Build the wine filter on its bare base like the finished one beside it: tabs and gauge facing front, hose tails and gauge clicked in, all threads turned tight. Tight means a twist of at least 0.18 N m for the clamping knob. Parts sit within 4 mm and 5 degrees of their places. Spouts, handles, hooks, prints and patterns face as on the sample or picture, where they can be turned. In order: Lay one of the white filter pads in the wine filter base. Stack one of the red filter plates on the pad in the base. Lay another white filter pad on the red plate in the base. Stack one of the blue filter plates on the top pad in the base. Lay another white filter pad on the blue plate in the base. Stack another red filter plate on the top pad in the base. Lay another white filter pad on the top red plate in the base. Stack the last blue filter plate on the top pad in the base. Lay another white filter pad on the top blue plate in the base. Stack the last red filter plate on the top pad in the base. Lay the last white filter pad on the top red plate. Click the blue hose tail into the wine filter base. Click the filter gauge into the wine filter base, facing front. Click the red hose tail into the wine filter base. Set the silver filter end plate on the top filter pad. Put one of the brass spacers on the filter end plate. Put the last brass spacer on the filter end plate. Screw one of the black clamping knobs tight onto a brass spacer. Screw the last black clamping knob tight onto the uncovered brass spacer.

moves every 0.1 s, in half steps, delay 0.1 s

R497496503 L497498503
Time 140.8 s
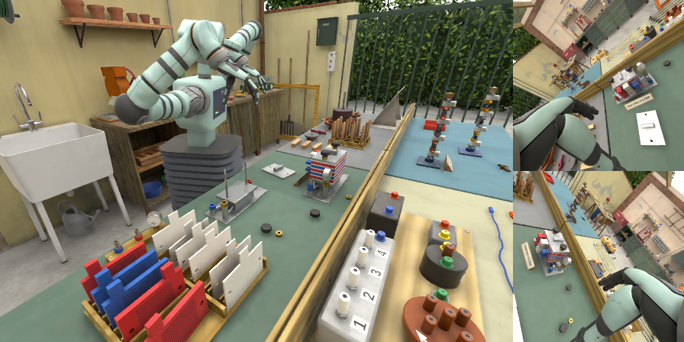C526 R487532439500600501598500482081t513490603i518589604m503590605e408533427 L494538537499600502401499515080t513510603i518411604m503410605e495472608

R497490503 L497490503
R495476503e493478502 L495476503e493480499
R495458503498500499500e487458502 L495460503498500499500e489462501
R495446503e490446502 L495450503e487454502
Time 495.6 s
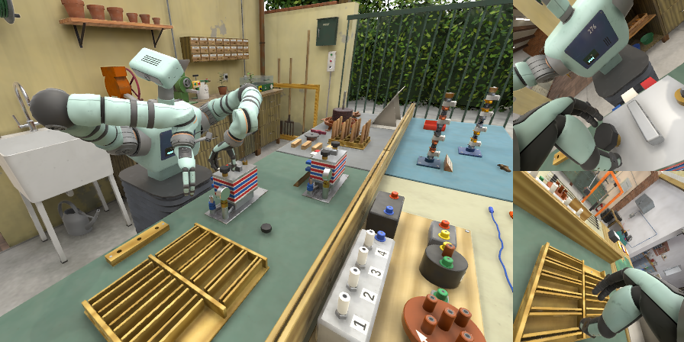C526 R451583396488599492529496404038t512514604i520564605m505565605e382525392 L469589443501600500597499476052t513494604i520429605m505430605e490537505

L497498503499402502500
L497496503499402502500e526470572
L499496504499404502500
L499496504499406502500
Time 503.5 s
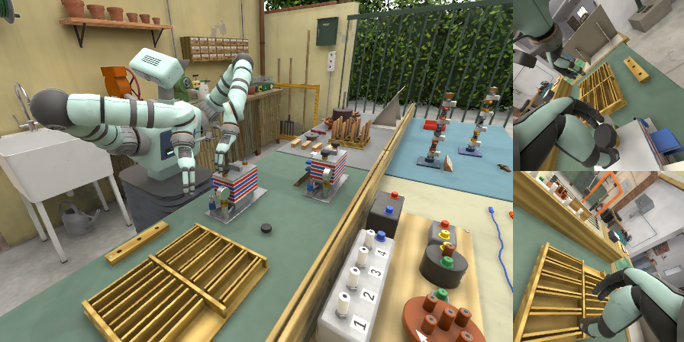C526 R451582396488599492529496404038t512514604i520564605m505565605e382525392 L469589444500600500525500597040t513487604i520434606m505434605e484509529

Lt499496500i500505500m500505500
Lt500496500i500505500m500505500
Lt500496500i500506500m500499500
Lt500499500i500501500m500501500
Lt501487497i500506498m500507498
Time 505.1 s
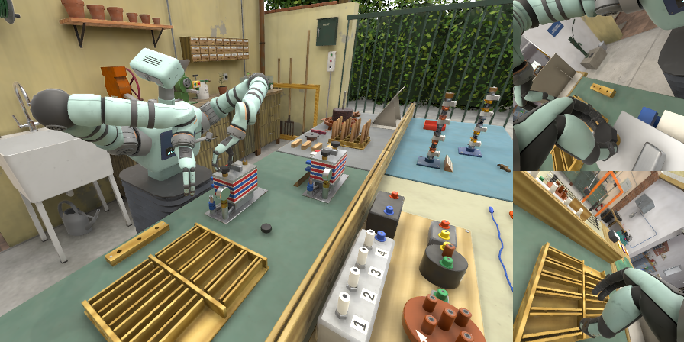C526 R451583396488599492529496404038t512514604i520564605m505565605e382525392 L469589443501600500583499556029t516482604i520440605m504440605e499530525

Lt498467487
hold
L497498503500508500500
L497498503500546500500
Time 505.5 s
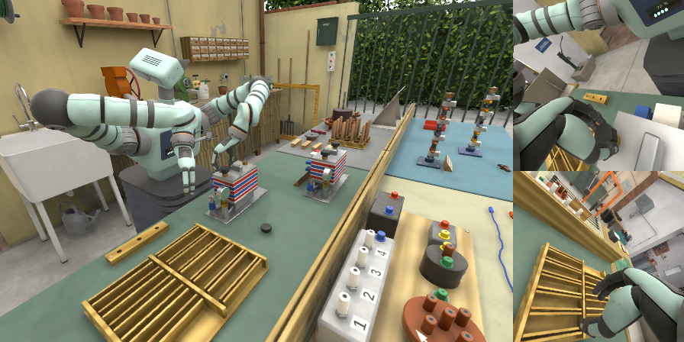C526 R451582396488599492529496404038t512514604i520564605m505565605e382525392 L469589443500600500588500548029t516482604i520441605m504441605e500532524

L497498503500580500500t497467487
L497498503500558500500
L497498503500522500500
L496498505500506500500t492467486
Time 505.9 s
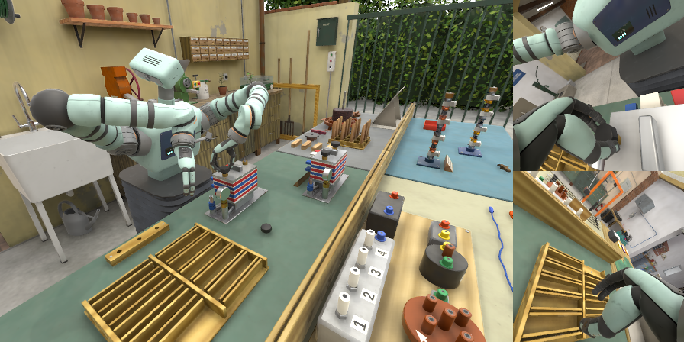C526 R451583396488599492529496404038t512514604i520564605m505565605e382525392 L469589443500600500599500512028t519482604i519441605m504442605e497536515

L498498506
L499498504500510500500t490467486
L499498504500548500500
L499498504500582500500
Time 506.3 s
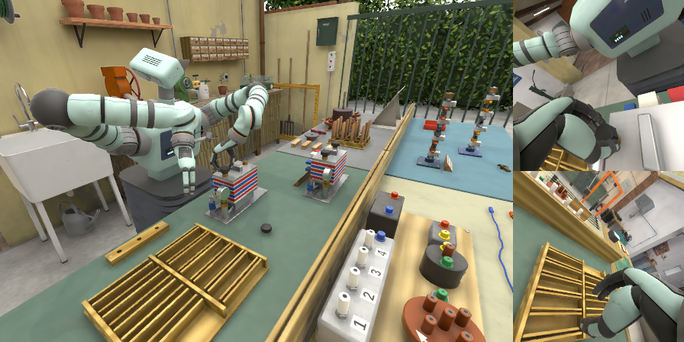C526 R451583396488599492529496404038t512514604i520564605m505565605e382525392 L469589443500600500600500508027t520481604i519441605m503442605e497536514

L496498502500560500500t487468487i499518494m502515494
L497498500500524500500
Lt481470487
hold
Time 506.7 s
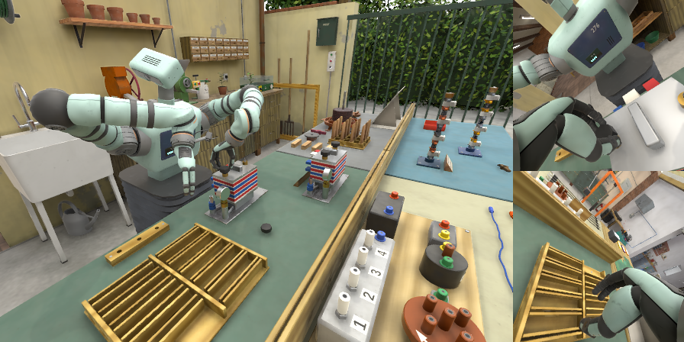C526 R451582396488599492529496404038t512514604i520564605m505565605e382525392 L469589444499600500595501470024t524478603i520442605m503442605e491538506

Rt501497500i500503500m500503500 L497498500500502497500t487476491i498512496m501512495
Rt501493500i500507500m500507500 Lt495492499i499504499m501504499
Lt500501500i500499500m500499500
L499496502i500499500
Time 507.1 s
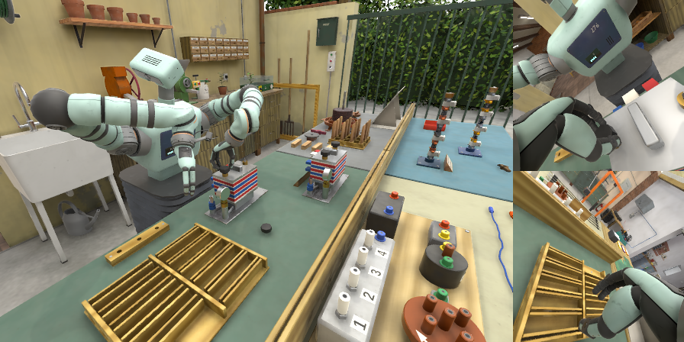C526 R451582396488599492529496404046t513510604i520568606m505569605e382525392 L469589444500600500595500470025t526479604i520441605m503442605e491538505

Rt500498500 Lt498501500i500498500m500498500
Lt497502500i500498500m500497500
Lt495507500i500495500m500494500
Lt491513500i500490500m501488500
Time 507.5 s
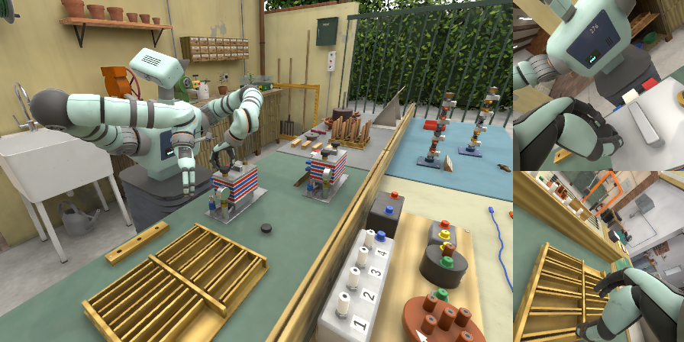C526 R451583396488599492529496404051t513507604i520571605m505571605e382525392 L469589444500600500595500469029t527481603i520439605m503440605e491538505

Lt488512500i500492500m501491500
Lt491506501i500496500m502496500
Lt494501501i500499500
hold
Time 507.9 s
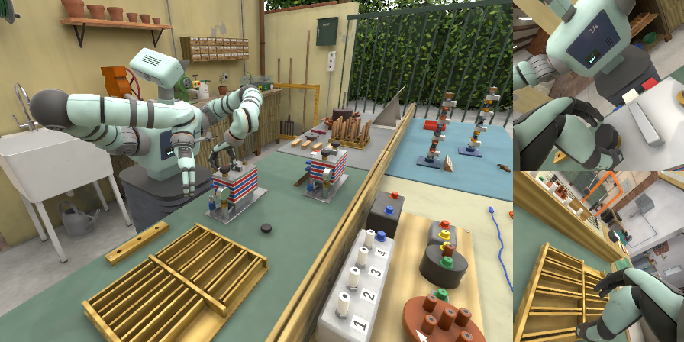C526 R451583396488599492529496404052t513507604i520571605m505571605e382525392 L469589443500600500595500469050t515493604i520431605m505430605e491537505

L500496503t499498500
L499494502
L497492503
L499486504
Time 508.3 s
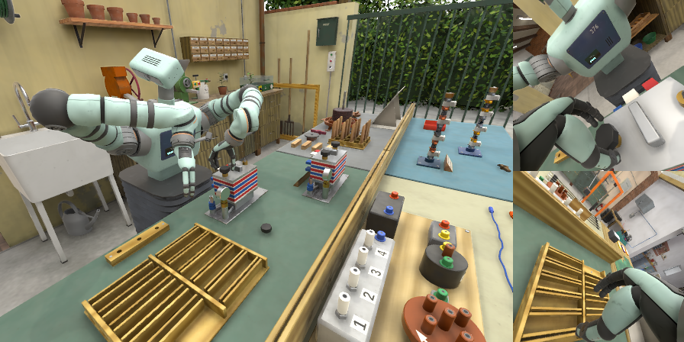C526 R451583396488599492529496404052t513507604i520571605m505571605e382525392 L469589443500600500595500469048t513491604i520430605m505430605e491537505

L499480504
L499470504
L499460507
L513460522500490500500
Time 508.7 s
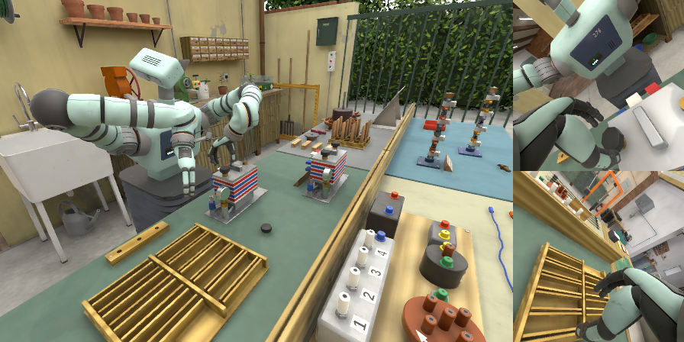C526 R451583396488599492529496404052t513507604i520571605m505571605e382525392 L469584443500600500595500469047t513491604i520430605m505430605e490535505

L529464540500476500500
L546474563499470502500
L559482579499470502500e545482593
L564488585502470501500
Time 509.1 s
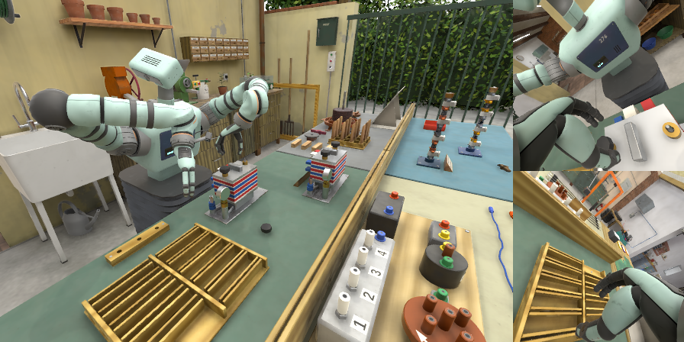C526 R451583396488599492529496404052t513507604i520571605m505571605e382525392 L477577453500600499599500486047t513491604i520430605m505430605e496531517

L562490584502470501500
L564494583502472501500
L565494584502474501500
L564496585502474501500
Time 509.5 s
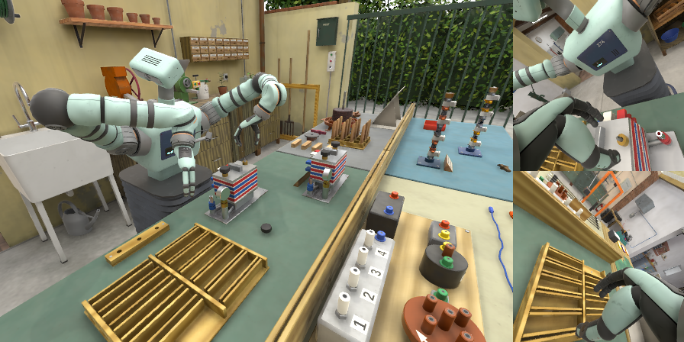C526 R451583396488599492529496404052t513507604i520571605m505571605e382525392 L493576474499600499599501511047t513491604i520430605m505430605e504529545

L564496585502474501500
L564496583500474500500
L564496583501474498500
L564496583503476500500e491504560
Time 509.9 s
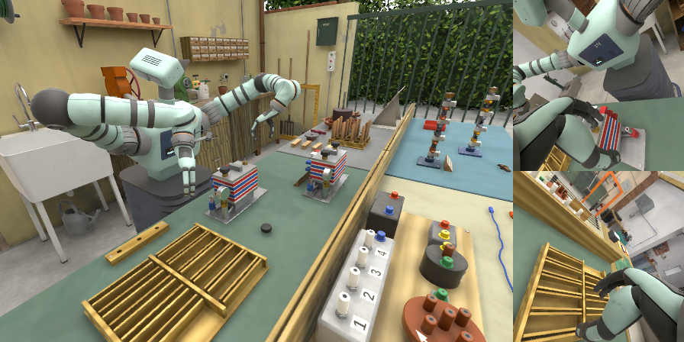C526 R451582396488599492529496404052t513507604i520571605m505571605e382525392 L508575492499600499595502531047t513491604i520430605m505430605e505531564

L564494583503478500500
L562492581501478498500
L562492581501476498500
L562492581501478498500
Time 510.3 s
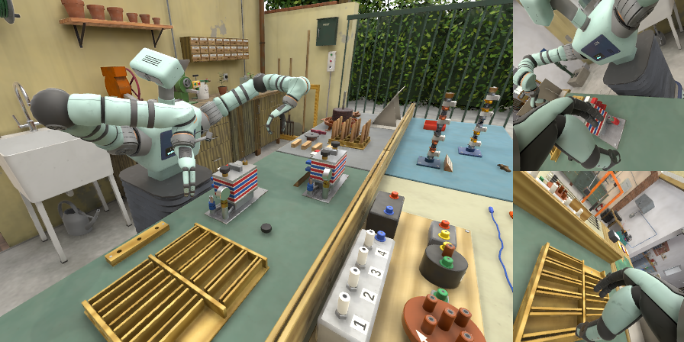C526 R451582396488599492529496404052t513507604i520571605m505571605e382525392 L523575510499600499588502548047t513491604i520430605m505430605e502533577

L562490581501480498500
L562486581503480497500
L562486581503482497500
L560486577501484498500
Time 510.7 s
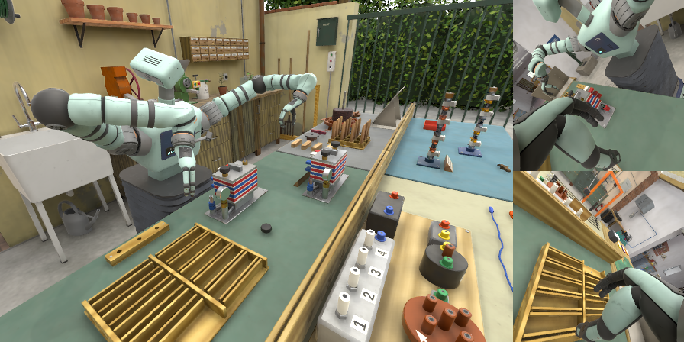C526 R451582396488599492529496404052t513507604i520571605m505571605e382525392 L535573526500600499581501559047t513491604i520430605m505430605e500535583

L556486570501486498500e506496487
L541488553
L525490532501496498500
L511492515
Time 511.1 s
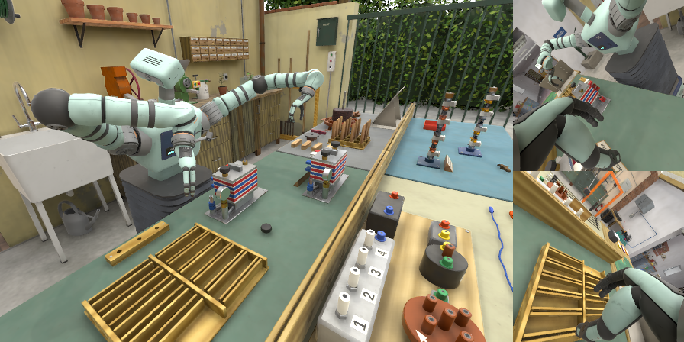C526 R451582396488599492529496404052t513507604i520571605m505571605e382525392 L547571540500600499575501566047t513491604i520430605m505430605e500535583

hold
hold
L496496499501500498500
hold
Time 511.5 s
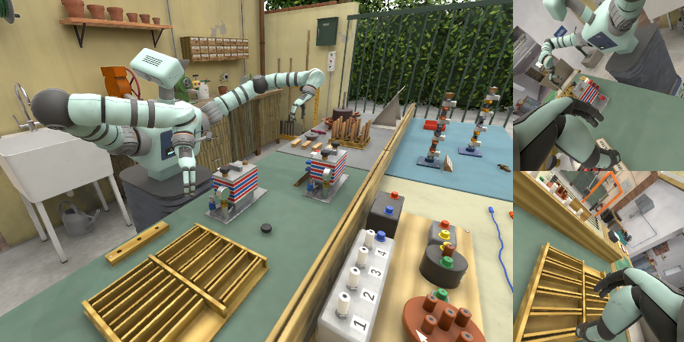C526 R451582396488599492529496404052t513507604i520571605m505571605e382525392 L548571541500600500575500566047t513491604i520430605m505430605e501535582

hold
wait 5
L497498497
hold
hold
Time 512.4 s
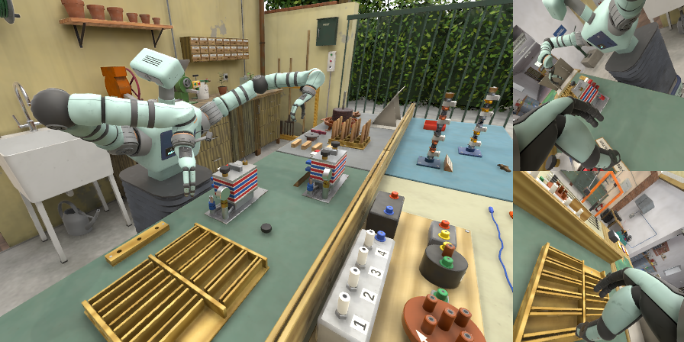C526 R451582396488599492529496404052t513507604i520571605m505571605e382525392 L548571541500600500575500566047t513491604i520430605m505430605e501535582

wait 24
R499498502
R509506502501496498500
R522514505501490498500
R539524509504480498500
R552534513507472495500
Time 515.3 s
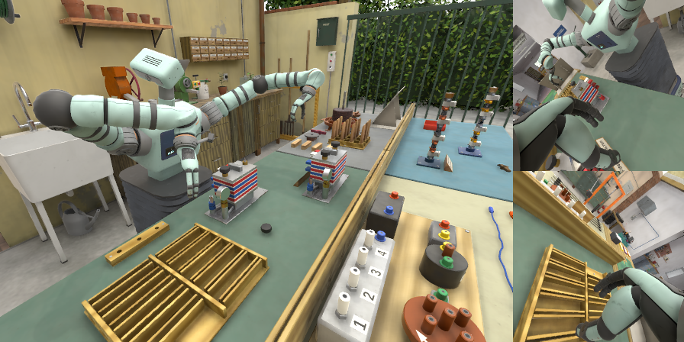C526 R455585397489599492534496406052t513507604i520571605m505571605e386527391 L548571541500600500575500566047t513491604i520430605m505430605e501535582

R556536511508470494500
R553532511508466494500 L496496499
R553530511508466494500
R555528512508466494500
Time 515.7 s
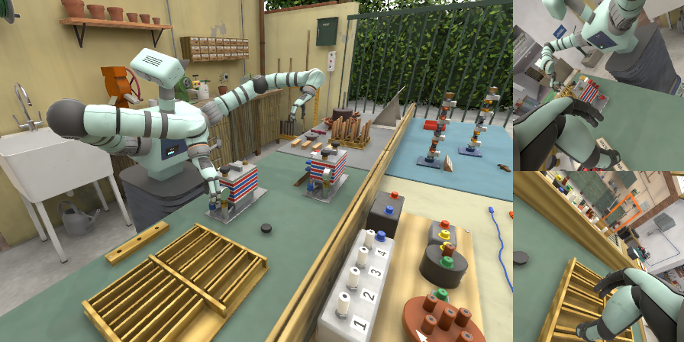C526 R466592399492600495553500415052t513507604i520571605m505571605e390531390 L548571541500600500575500566047t513491604i520430605m505430605e501535582

R558528515506464492500
R560530516505464494500
R564530517504466495500
R567532520502466494500
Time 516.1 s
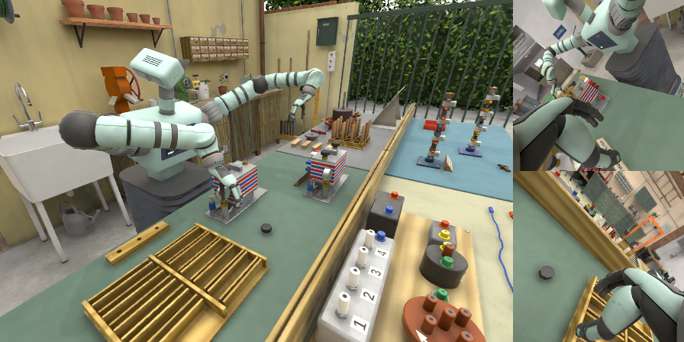C526 R480599403496600499573502432052t513507604i520571605m505571605e397538389 L548571541500600500575500566047t513491604i520430605m505430605e501535582

R569534521502464494500
R570536520501464496500
R567540520500466497500
R557544519500468497500
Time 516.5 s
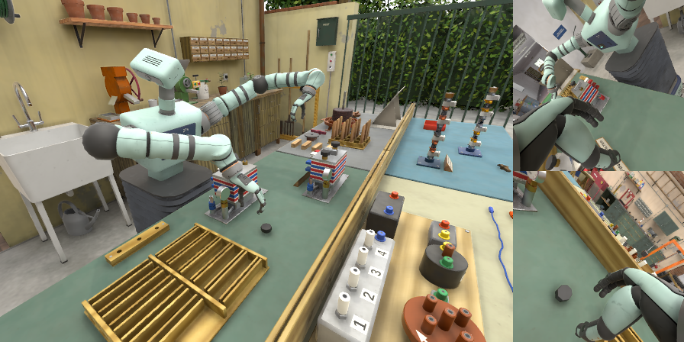C526 R498609408499600500590501456052t513507604i520571605m505571605e410547391 L548571541500600500575500566047t513491604i520430605m505430605e501535582

R537538513500476497500
R516528506500484497500
R503514503
hold
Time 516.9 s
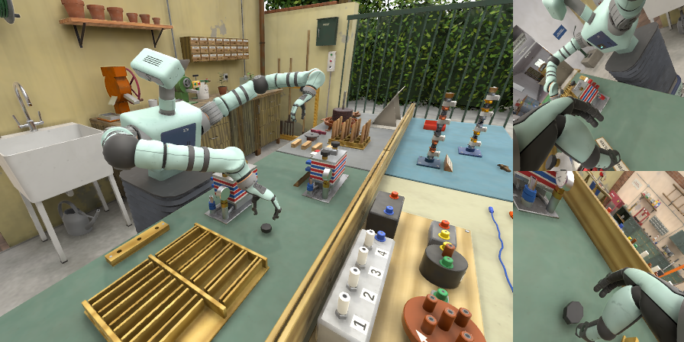C526 R505617410499600500596501471052t513507604i520571605m505571605e414553392 L548571541500600500575500566047t513491604i520430605m505430605e500535582

hold
R498496499
R498500499
R497510500
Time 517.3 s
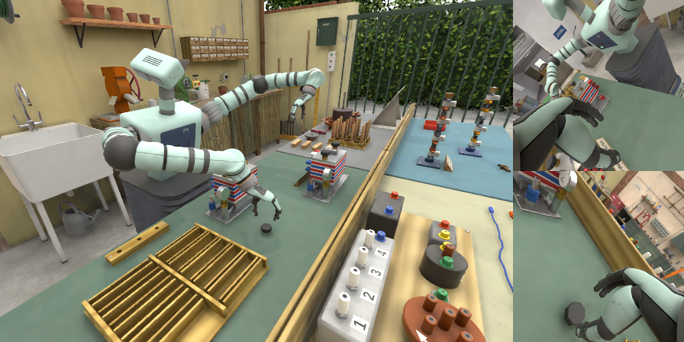C526 R505617410500600500596500471052t513507604i520571605m505571605e414553392 L548571541500600500575500566047t513491604i520430605m505430605e501535582

R497522500
R498534499
R497540500
R497536500
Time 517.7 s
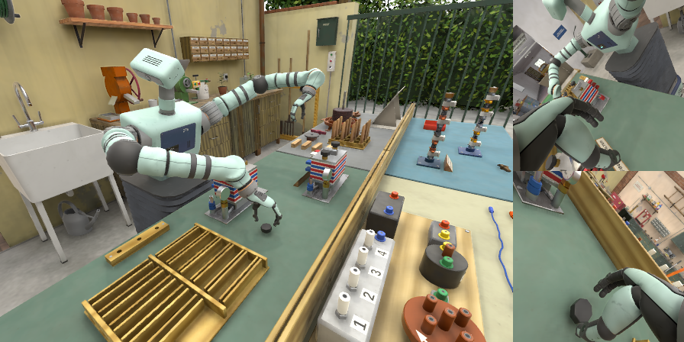C526 R505625410500600500596500471052t513507604i520571605m505571605e415557392 L548571541500600500575500566047t513491604i520430605m505430605e501535582

R496528499
R496514499
hold
hold
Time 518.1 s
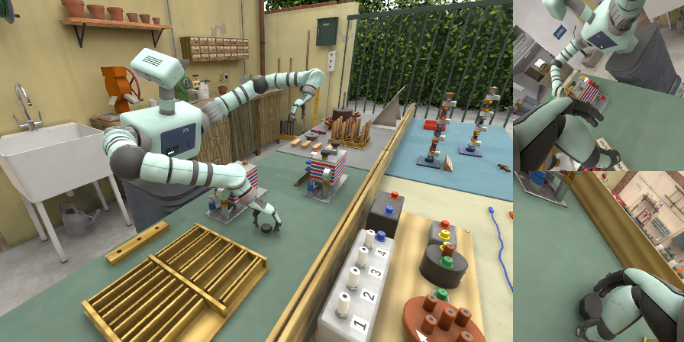C526 R505629410500600500596500471052t513507604i520571605m505571605e416560392 L548571541500600500575500566047t513491604i520430605m505430605e501535582

hold
Rt500506500i500496500m500495500
hold
Ri500495500m500495500
Rt500505500i500495500m500495500
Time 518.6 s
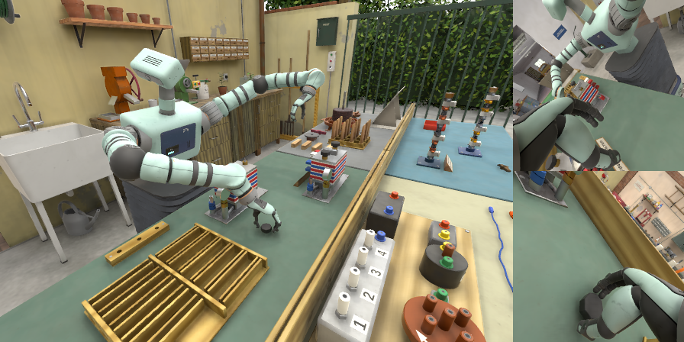C526 R505629410500600500596500471043t513512604i520567606m505567605e416560392 L548571541500600500575500566047t513491604i520430605m505430605e501535582

Ri500495500m500495500
Rt500504500i500495500m500495500
Rt500504500i500495500m500495500
Ri500494500m500495500
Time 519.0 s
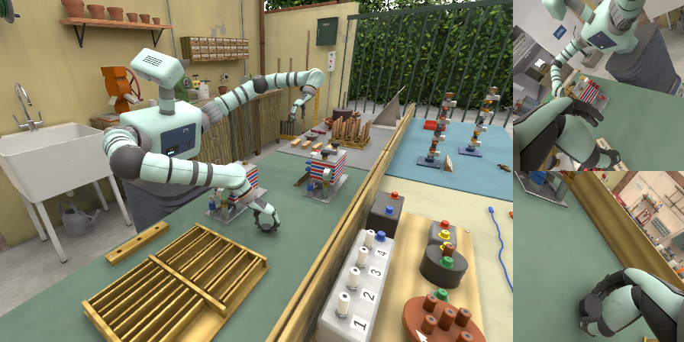C526 R505629410500600500596500471034t513515604i520562606m505562605e416560392 L548571541500600500575500566047t513491604i520430605m505430605e501535582

Rt500501500i500499500m500499500
Rt500511498i500495499m500496499
Rt501522495i499491498m500492497
Rt502528491i499487496m500488495
Rt502526492i498487496
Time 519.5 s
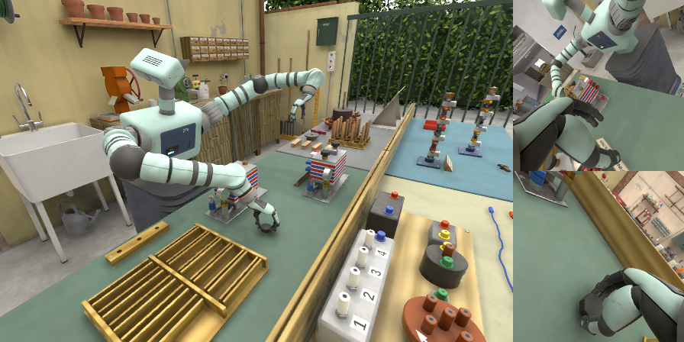C526 R505629410500600500596500471030t513518604i520560606m506560605e416560392 L548571541500600500575500566047t513491604i520430605m505430605e501535582

Rt503527491i498485496m499486495
hold
hold
R497482500
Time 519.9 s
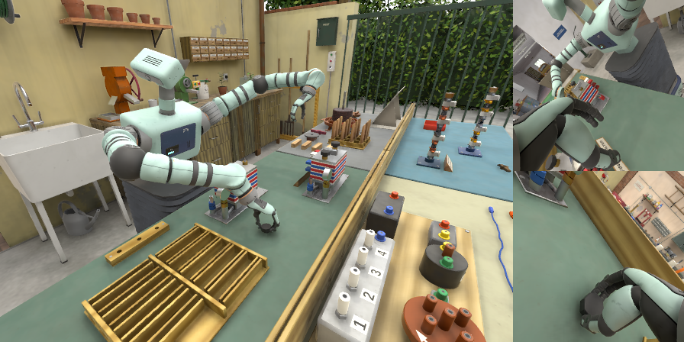C526 R505629410500600500596500471029t513518604i520560605m505559605e416560392 L548571541500600500575500566047t513491604i520430605m505430605e501535582

R496466505500498500500
R496444520502490501500
R493426539502482501500
R491422558500478503500
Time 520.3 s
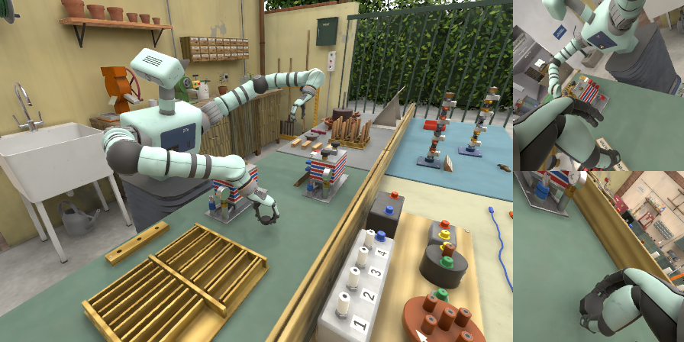C526 R505620413499600500597501476029t513518604i520560605m505559605e415556392 L548571541500600500575500566047t513491604i520430605m505430605e501535582

R486426569502478504500
R484430575502478504500
R481434575502480504500
R477436577503480503500
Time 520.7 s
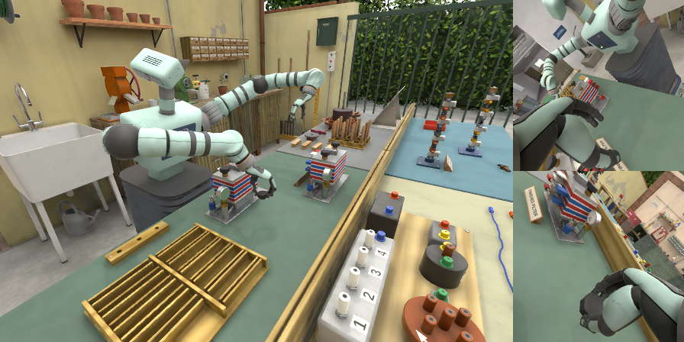C526 R502605428497600500600503493029t513518604i520560605m505559605e415546394 L548571541500600500575500566047t513491604i520430605m505430605e501535582

R474438577502478501500
R470440579502478501500
R467442579503478500500
R464444580501476498500
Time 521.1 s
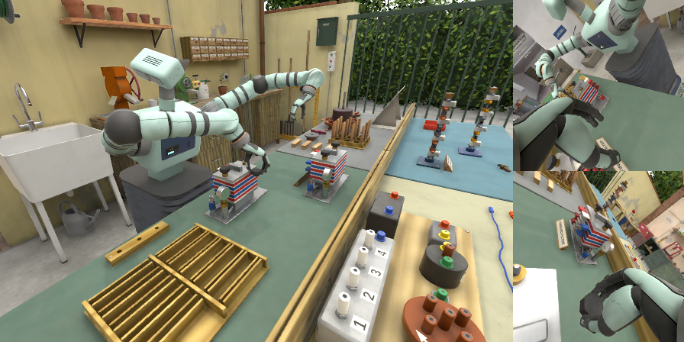C526 R497592446496600501600504509029t513518604i520560605m505559605e416539398 L548571541500600500575500566047t513491604i520430605m505430605e501535582

R460450579500474497500
R457462576501472496500
R459474567501472496500
R468496544501478496500
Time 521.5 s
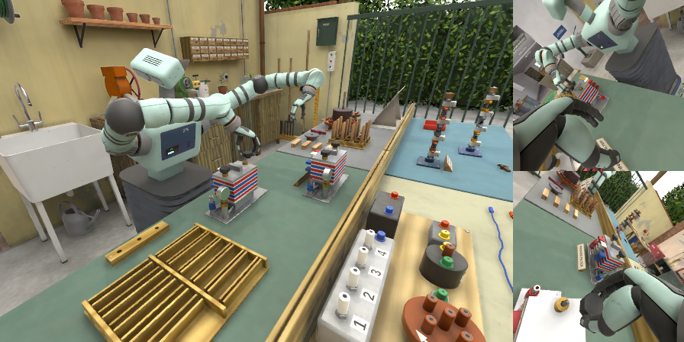C526 R487582465499600500595501531029t513518604i520560605m505559605e416532402 L548571541500600500575500566047t513491604i520430605m505430605e501535582

R482512521501486498500
R492510506
hold
hold
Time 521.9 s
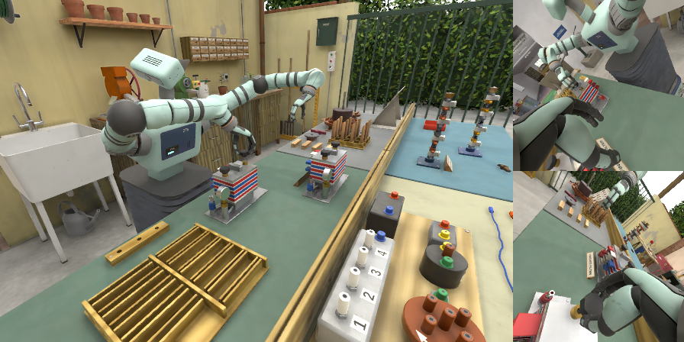C526 R485584468500600500593500537029t513518604i520560605m505559605e417533401 L548571541500600500575500566047t513491604i520430605m505430605e501535582

hold
R497500500
R498506499
R498508499
R497506500
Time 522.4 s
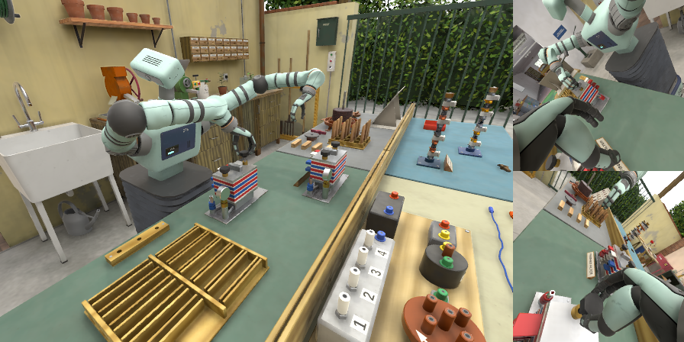C526 R485585468499600500593500537029t513518604i520560605m505559605e417534401 L548571541500600500575500566047t513491604i520430605m505430605e501535582

R497506500
R497506500t501527491i498485496m500487496
hold
hold
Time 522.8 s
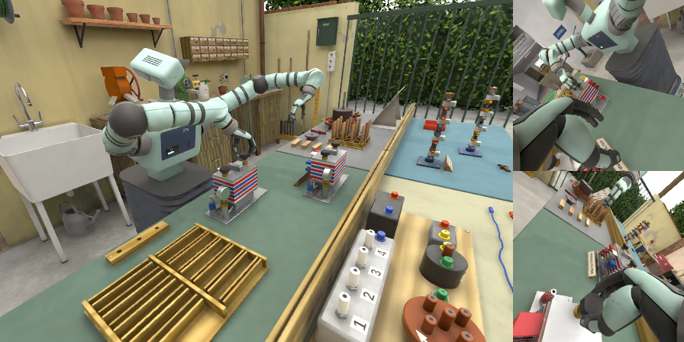C526 R486587468500600500593500537029t513518604i520560605m505559605e418535401 L548571541500600500575500566047t513491604i520430605m505430605e501535582

hold
R496502499
R496504499500506500500
R497502500500540500500
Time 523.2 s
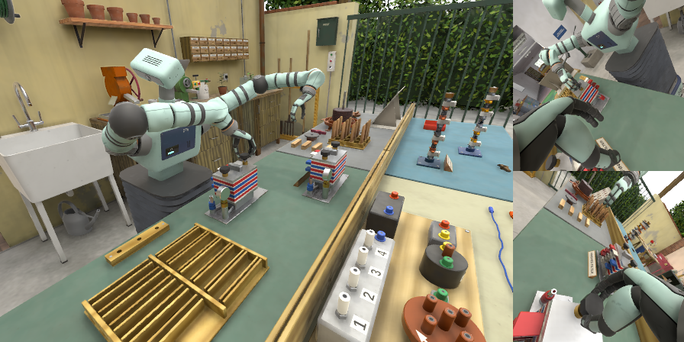C526 R486588468500600500593500537029t512519604i520560605m505560605e418535401 L548571541500600500575500566047t513491604i520430605m505430605e501535582

R496502499500576500500
R497502500500590500500
R497502500500594500500
R496502499498596499500
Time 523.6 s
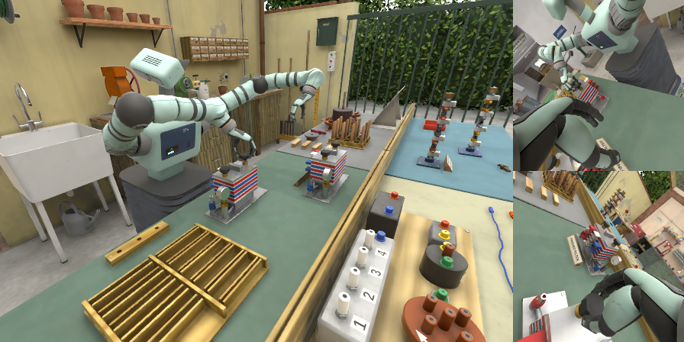C526 R486588468500600501598501482028t511519604i520559605m505560605e423526412 L548571541500600500575500566047t513491604i520430605m505430605e501535582

R496502499498590499500
R496502499500556500500t504526491
R496502499
hold
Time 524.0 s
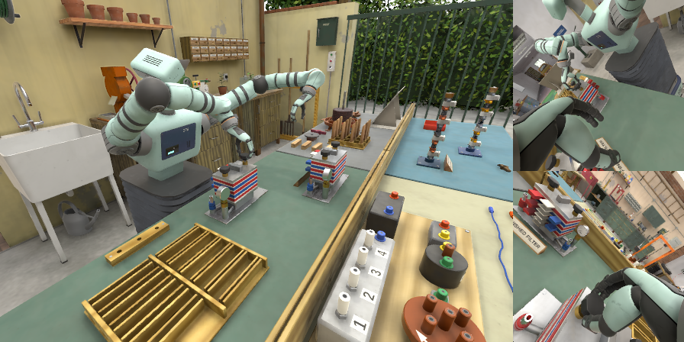C526 R486588468500600500578500437028t511519604i520559605m505560605e427522422 L548571541500600500575500566047t513491604i520430605m505430605e501535582

hold
Rt503520494i498489497m500490496
R497500500t501507499i499496499m500496499
Rt500499500i500501500m500501500
R496498499t500499500i500501500m500501500
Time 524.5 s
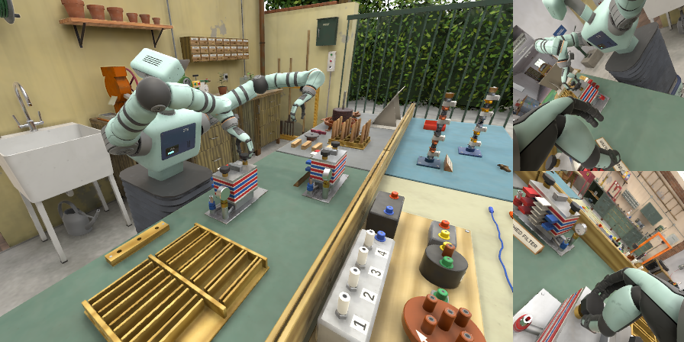C526 R486588468500600500577500436030t512518604i520560605m505560605e428522422 L548571541500600500575500566047t513491604i520430605m505430605e501535582

Rt500499500i500502500m500502500
Rt500498500i500502500m500502500
Rt500494500i500505500m500506500
R497498500t500491500i500511500m500510500
Rt500493500i500508500m500507500
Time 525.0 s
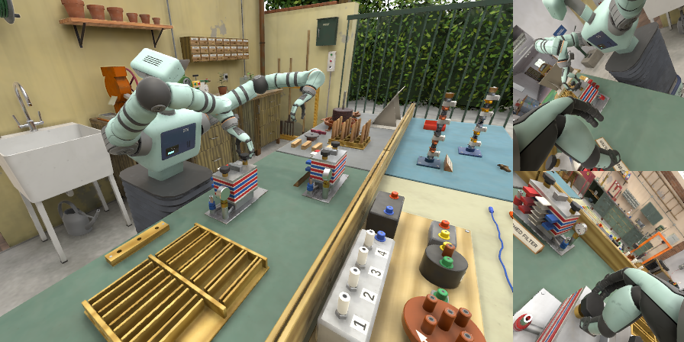C526 R486588468500600500577500436036t512515604i520564605m505563605e428522422 L548571541500600500575500566047t513491604i520430605m505430605e501535582

Ri500504500
R501496498
R521494500
R543494499
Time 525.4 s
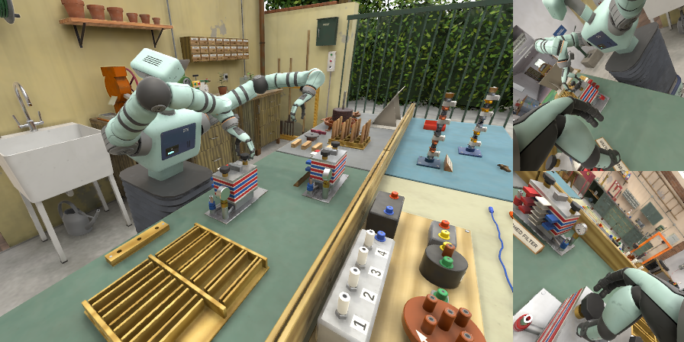C526 R487588468500600500577500436050t512508604i520571605m505570605e428523423 L548571541500600500575500566047t513491604i520430605m505430605e501535582

R546496489
R538496474t501503500
R516496459t499506500
R494498451498500499500t496508500
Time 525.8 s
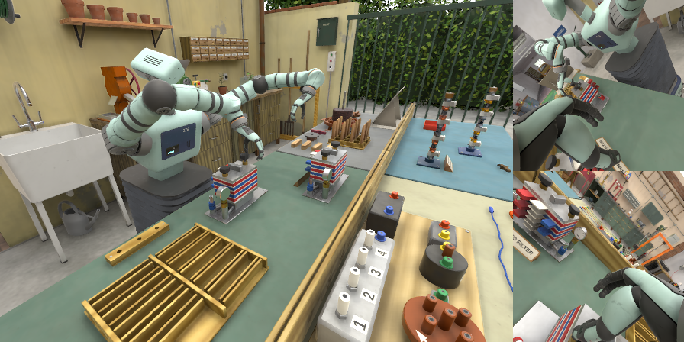C526 R495588466500600500577501436055t516503604i520571605m505570605e430525424 L548571541500600500575500566047t513491604i520430605m505430605e501535582

R471498460t491506500
R453500476
R448500503t489494500
R458498528t493491500
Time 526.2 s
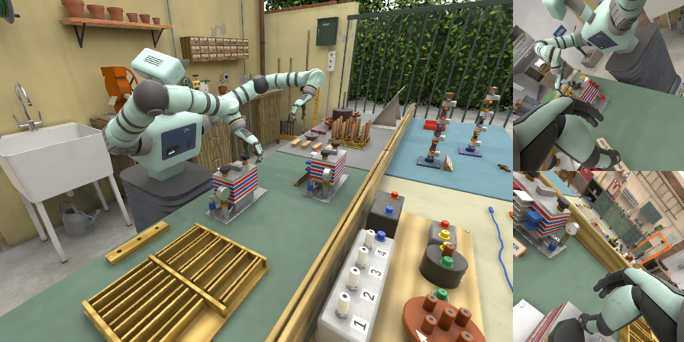C526 R490588458500600500576500435041t513517604i520571605m505570605e425523418 L548571540500600500575500566047t513491604i520430605m505430605e500535582

R481498541500500500500t496490500
R499498544t499491500
R520498532t503493501
R534498516t505497501
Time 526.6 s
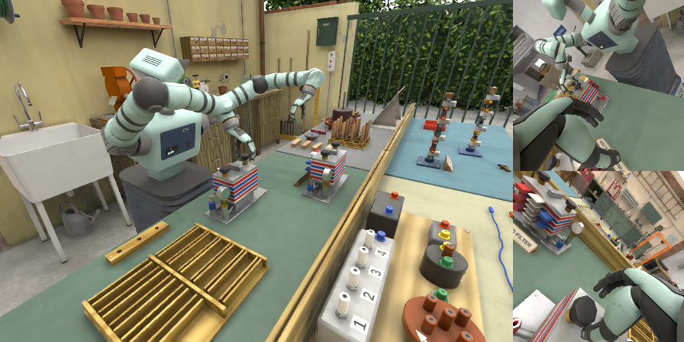C526 R488588466500600500577500436052t506506604i520571605m505570605e428522423 L548571541500600500575500566047t513491604i520430605m505430605e501535582

R536498494t506500501
R533498476t506505501
R518498460t503508501
R497500451t498511500
